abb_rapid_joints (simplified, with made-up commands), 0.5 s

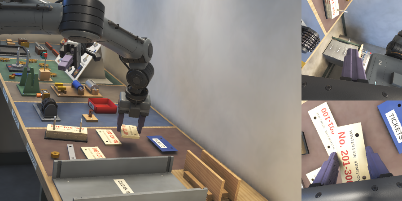R joints 106 43 -122 91 -49 19 -110, 566 -216 75, 10 33 -94, 96 -29 0, 55. L joints 94 48 -106 97 -42 66 -52, 413 96 187, -54 -77 -34, -20 -28 94, 0. Torso joints 478. Base. Camera -3 -1486 577, 43 86 -28, 90 -40 15
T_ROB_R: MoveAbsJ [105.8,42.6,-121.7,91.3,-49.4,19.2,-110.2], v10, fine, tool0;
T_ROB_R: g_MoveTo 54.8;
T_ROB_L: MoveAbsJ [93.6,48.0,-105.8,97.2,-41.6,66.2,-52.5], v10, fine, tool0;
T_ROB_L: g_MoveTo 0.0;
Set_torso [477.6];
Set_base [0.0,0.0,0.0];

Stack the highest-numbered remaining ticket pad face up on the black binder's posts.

T_ROB_R: MoveAbsJ [110.4,42.8,-115.3,115.2,-60.6,1.1,-71.4], v300, fine, tool0;
T_ROB_R: g_MoveTo 45.0;
Set_base [0.1,0.0,0.0];
